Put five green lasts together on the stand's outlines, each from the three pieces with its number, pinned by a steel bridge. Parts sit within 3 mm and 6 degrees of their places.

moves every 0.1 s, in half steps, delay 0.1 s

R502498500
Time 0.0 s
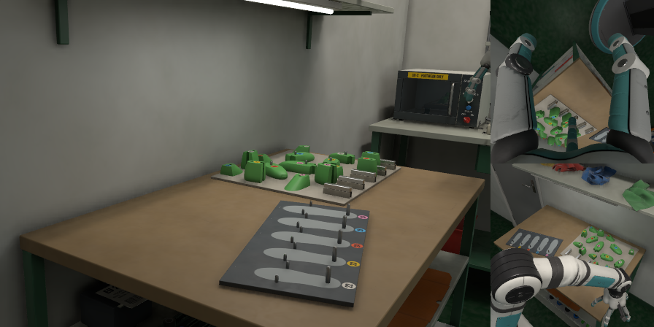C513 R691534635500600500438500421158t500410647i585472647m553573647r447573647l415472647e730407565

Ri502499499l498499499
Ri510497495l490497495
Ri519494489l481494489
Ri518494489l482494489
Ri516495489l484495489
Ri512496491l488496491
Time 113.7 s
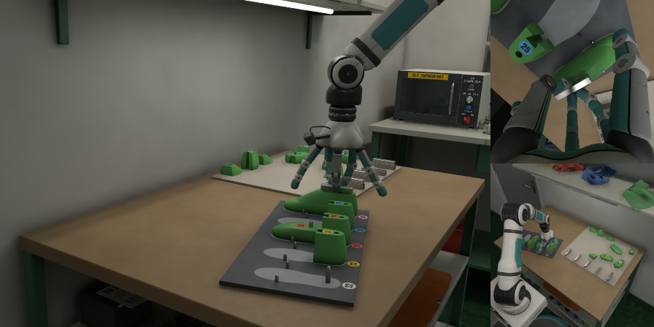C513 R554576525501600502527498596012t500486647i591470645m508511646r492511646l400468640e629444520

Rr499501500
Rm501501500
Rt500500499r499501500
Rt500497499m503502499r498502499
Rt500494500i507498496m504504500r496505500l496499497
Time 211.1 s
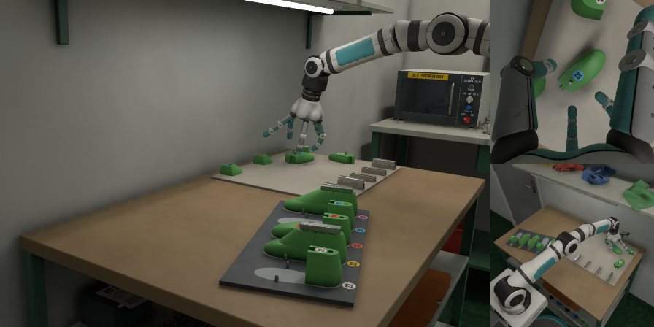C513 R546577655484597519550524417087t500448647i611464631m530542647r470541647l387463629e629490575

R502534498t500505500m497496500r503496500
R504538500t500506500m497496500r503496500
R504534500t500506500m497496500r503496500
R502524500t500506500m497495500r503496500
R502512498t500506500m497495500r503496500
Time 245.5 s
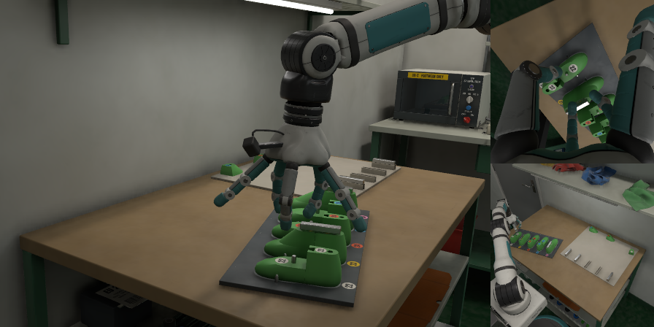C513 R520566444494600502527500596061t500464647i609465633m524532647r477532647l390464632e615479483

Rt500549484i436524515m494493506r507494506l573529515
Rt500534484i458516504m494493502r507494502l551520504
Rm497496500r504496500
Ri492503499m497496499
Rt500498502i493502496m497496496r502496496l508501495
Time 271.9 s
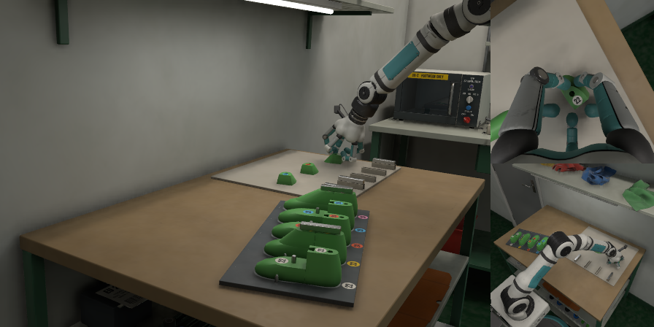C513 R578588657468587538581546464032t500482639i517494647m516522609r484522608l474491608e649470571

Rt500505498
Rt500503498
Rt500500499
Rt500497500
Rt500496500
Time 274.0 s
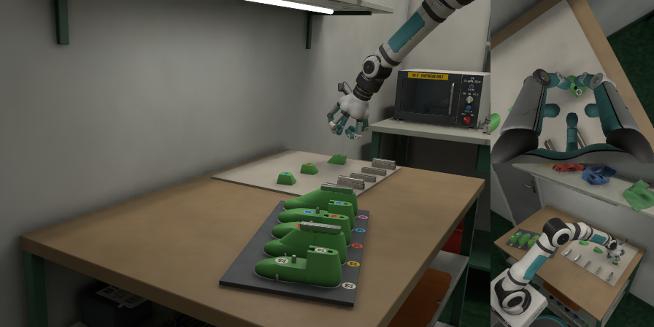C513 R579569657469588537582545463032t500483640i518495647m516522609r484522608l474491609e649451571

Rt500460512i552483505m516522535r484523535l459487536
Rt500443508i575475493m530542535r469542535l429477525
Rt500446499i573476479m532544519r468544519l431477504
Rt500465495l454485488
Rm510513498l481494489
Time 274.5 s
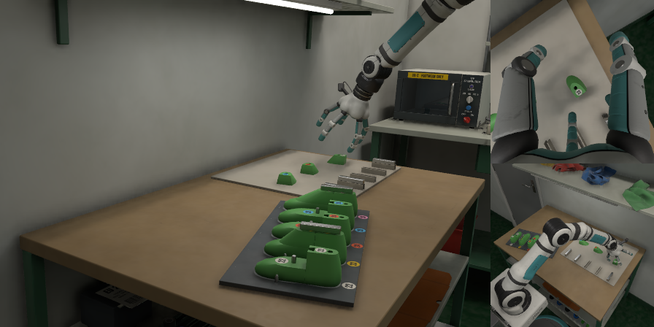C513 R579569657469588537582545463145t500420650i596469642m547565648r453565648l402468640e649451571

Ri511496491m503504499r497504499l490497492
Rt500498499
Rl496499496
R502498498500498500500t500504499m498498500r502497500l498499498
R504496498502494498500t500507500m496495500r504494500
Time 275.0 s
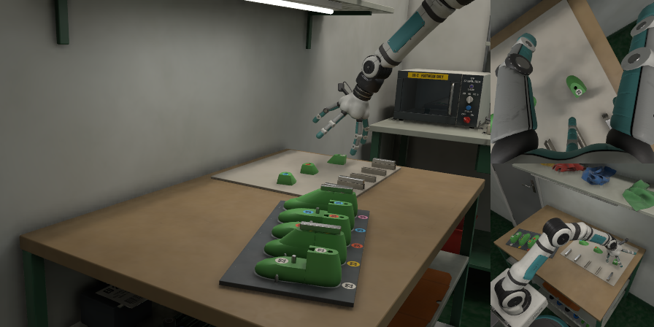C513 R579569656468588537582545464158t500410647i613463629m553573647r447573646l388464630e649451571

R508496499501492494500t500510500m495493500r506492500
R508498499501488492500t500510500m494492500r506492500
R506500499501484492500t500509500m494492500r506492500
R504502500501480488500t500507500m494491500r506491500
R504504500502476486500t500505500m494491500r507491500
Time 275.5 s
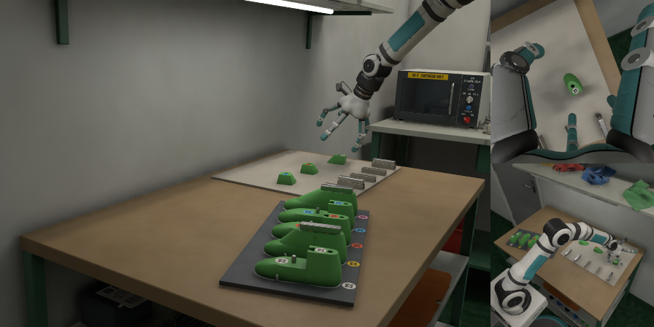C513 R580570656471590533589538476131t500426647i613463629m543560647r457559647l387463629e649452571

R504506498502472486500t500505500m494491500r507491500
R504504500502468484500t500506500m493491500r507491500
R504506500500466484500t500507500m493491500r507491500
R502508500500466484500t500508500m493491500r507490500
R502508500500466484500t500508500m493491500r507490500
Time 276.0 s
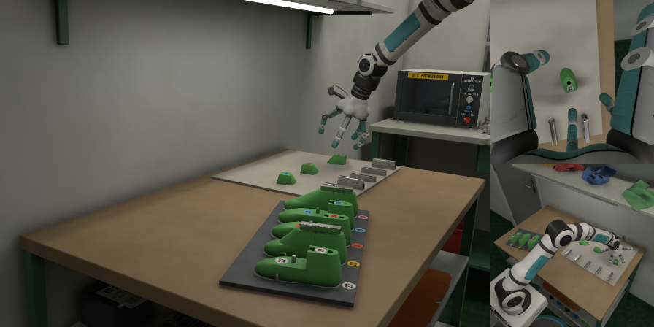C513 R581572656475593527597525502105t500435647i613463629m534547647r467547647l387463629e648454573

R502506500500466484500t500508500m493491500r507490500
R502506500500466486500t500508500m493491500r503495500
R502506500500464486500t500509500m497496500r503496500
R502508500498464486500t500510500m497496500r502497500
R502508500499464488500t500510500r502497500
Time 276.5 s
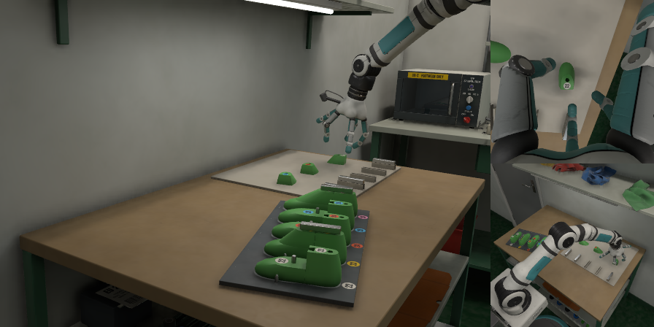C513 R581574656481596520593511535079t500448647i613463629m526536647r474537647l387463629e646459575

R502508500499464488500t500502499m498497499
R502508500497464488500t500505498i498501502m496494498r504494498l501501501
R500506500497464488500t500503500i500501500m500499500r500499500l500500499
R502508500497466488500t500503500m499499500r501498500l500500499
R502506500497466490500t500507499i498501502m497496499r503496499l503501503
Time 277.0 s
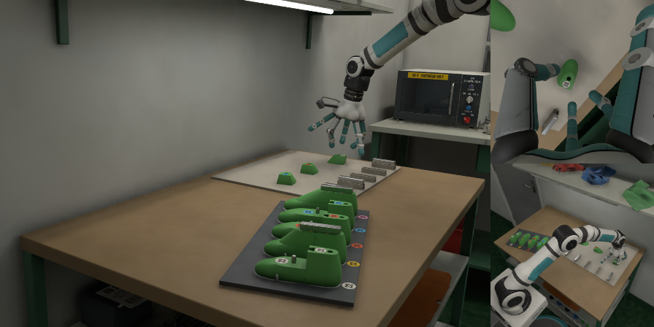C513 R581577656488599511574501568066t500457646i612464630m523532646r476532646l388464630e644466579

R500506500497466492500t500501500i501499499m501502500r499502500l499500499
R500506500497468492500
R502508498495470493500
R502506498495474495500l496499496
R502504500498478496500l496499496
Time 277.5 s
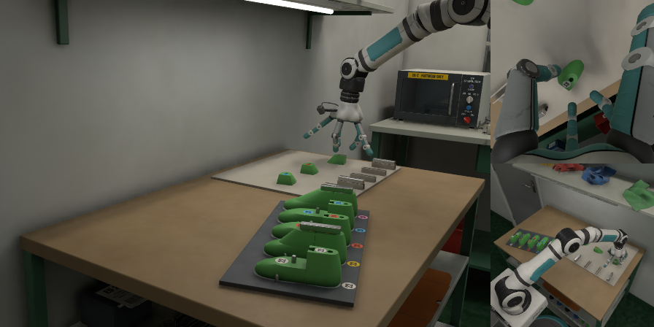C513 R581580656492600505552500585067t500458646i613463629m524534646r476534646l391465633e643471580

R502502500498484496500
R502504498498488496500l496498496
R500504500498490498500l496498496
R500502500500492500500
R502500500500496500500l498499498
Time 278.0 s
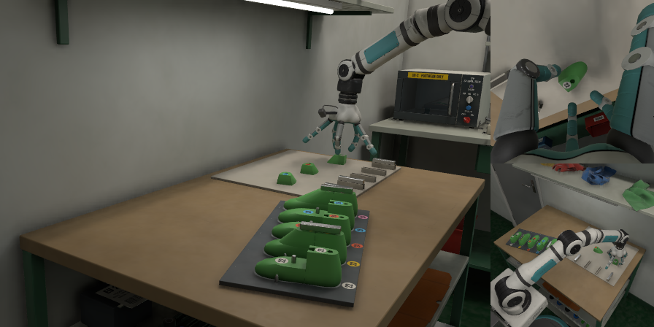C513 R581581656495600502540500592068t500458646i613463629m524534646r475534646l388464630e642475582

hold
Rl499500499
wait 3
R502498498
hold
R502498498
hold
hold
R502506498t500502500m499498500r501498500
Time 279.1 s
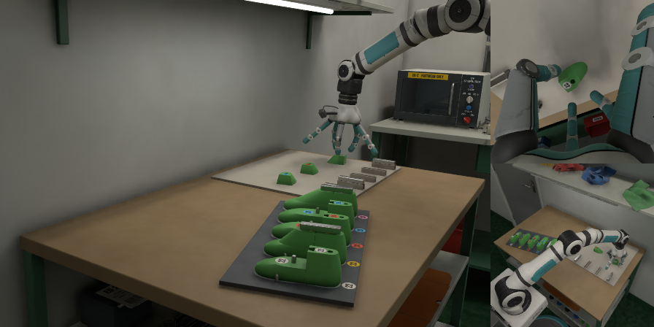C513 R581581656495600502539500592068t500458646i613463629m524534646r475534646l387463629e642476582

R502516496t500504500m498496500r502497500
R502526496500502498500
R502530498t500504500m498497500r502497500
R502526498t500504500m497497500r502497500
R502518498t500504500m497497500r502497500
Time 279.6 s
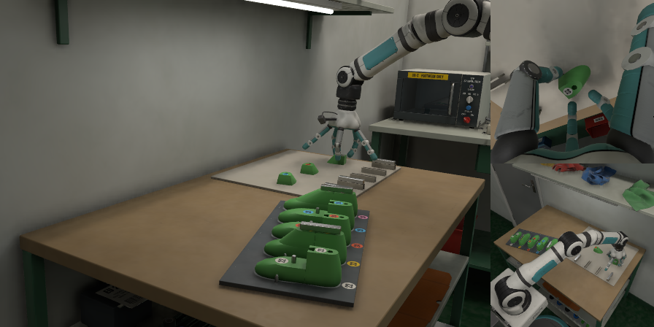C513 R581587656496600502540500592060t500462646i613463629m522530646r477531646l387463629e641479582

Rt500504500m498497500r502497500
R502500500t500504500m498497500r502497500
Rt500504500m498497500r502497500
Rt500504500m498497500r502497500
R500498498t500504500m498497500r502497500
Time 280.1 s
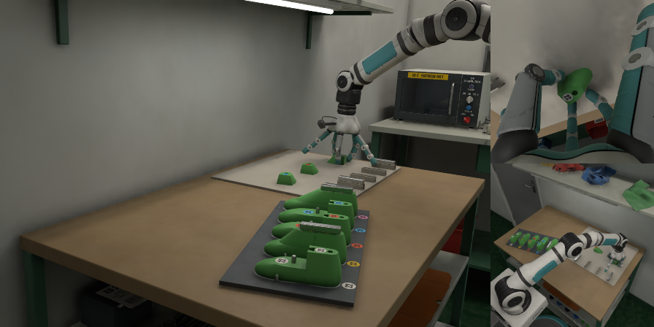C513 R581590656496600502540500592049t500469646i613463629m519526646r480527646l387463629e640481583

Rt500504500m498497500r502497500
R502498498t500504500m498497500r502497500
Rt500504500m498497500r502497500
Rt500499500m497497500r500501500
Rt500501499m499499499r501499499l501500501
Rt500505498i498501501m498497498r502496498l503501503
Rt500509496i495502505m497495497r504494497l506502505
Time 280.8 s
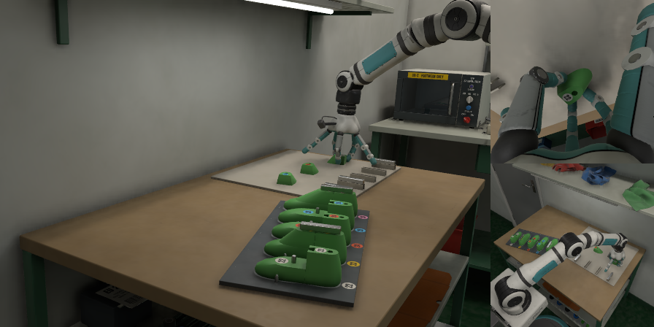C513 R581590656496600502540500592040t500473646i613463629m516522647r483524646l387463629e640481583

Ri494502505l506502506
Ri494502505l506502505
Ri492503506m497494498l506502505
Ri496501503r503494498l506502505
Ri499500501l506502504
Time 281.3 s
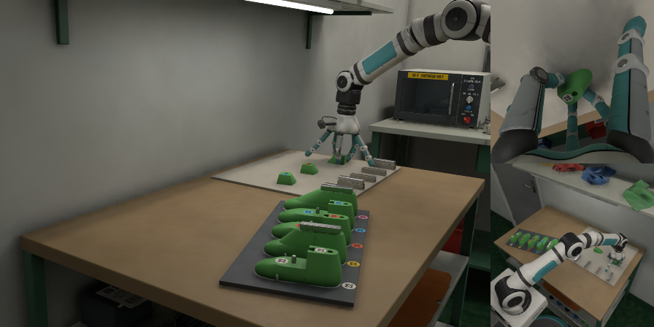C513 R581590655496600502540500592037t500475646i601467639m515522646r484523646l395466636e640481583

hold
hold
Rl505502503
hold
Ri499500500l506502503
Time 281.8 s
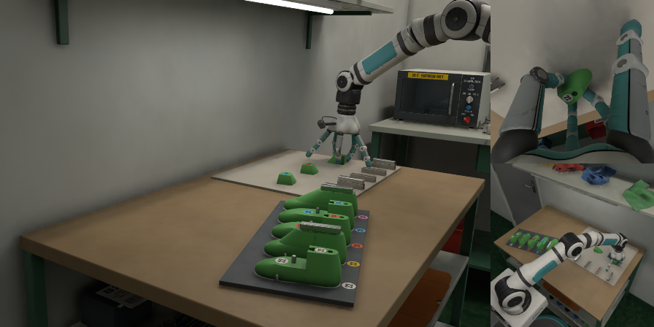C513 R581590656496600502540500592037t500475646i600467640m515522646r484523646l403469641e640481583

hold
Ri499500500l503501502
Ri496502502l504501502
Ri495502503l498499499
hold
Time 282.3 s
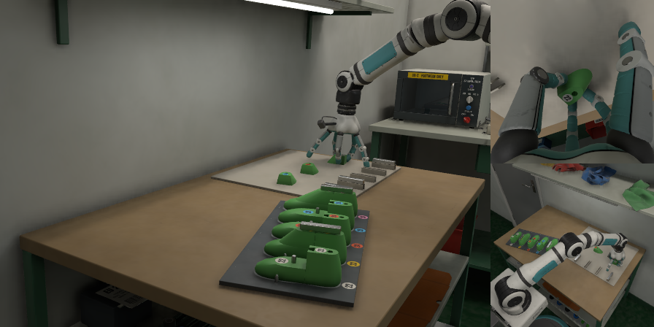C513 R581590656496600502540500592037t500475646i597469641m515522646r484523646l409471645e640481583

Rl496499498
Rl496499498
Rl497499498
hold
Rl498499498
Rl497499498
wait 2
R502482498
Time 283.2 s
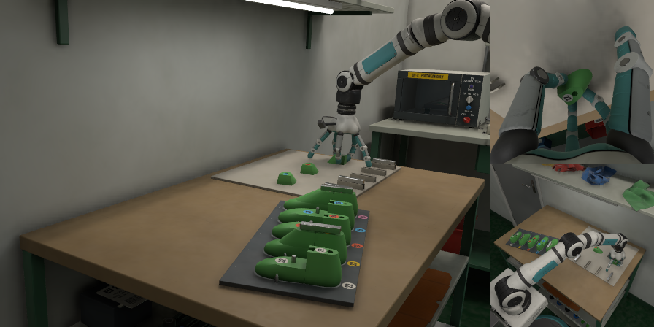C513 R581590656496600502540500592037t500475646i594470643m515522646r484523646l402468640e640481583

R502462498
R499434492
R495418476
R486422445
R478440412500498500500
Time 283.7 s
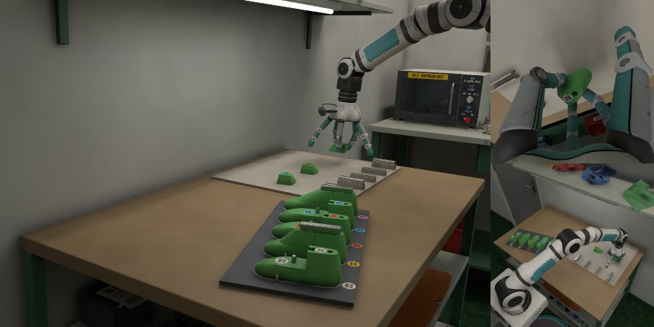C513 R581577653495600502540500592037t500475646i594470643m515522646r484523646l401468640e642471580

R471462393
R469480387500498500500
R468492385
R471496387498498500500
R471496387
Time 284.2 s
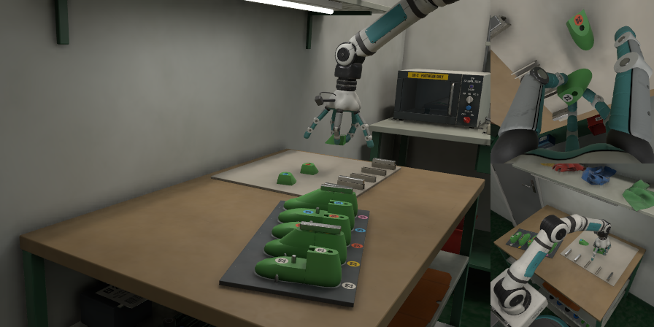C513 R573568625495600503539499592037t500475646i594470643m515522646r484523646l401468640e640453564

R468496385500498500500
R468496385
R471496387498498500500
R471496387498498500500
R471498387498498500500
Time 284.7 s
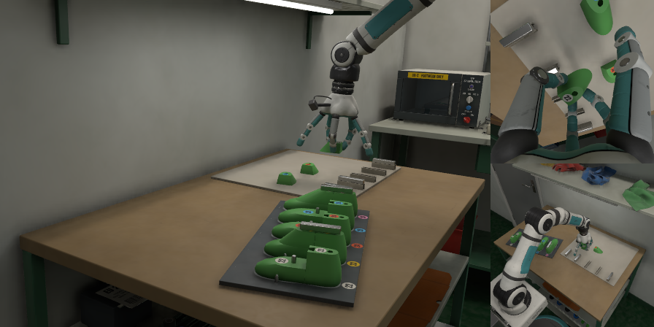C513 R564568593495600503537499593037t500475646i594470643m515522646r484523646l401468640e638445549

R471498387498498500500
R471496387500498500500
R469496387500498500500
R471496387498496500500
R471496387
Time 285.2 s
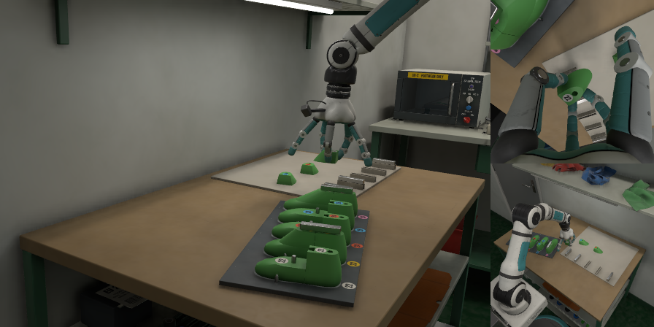C513 R555567561496600503535499594037t500475646i594470643m515522646r484523646l401468640e634442535

R471496387
R471498387498498500500
R471498387
R471496387500498500500
R471496387500498500500
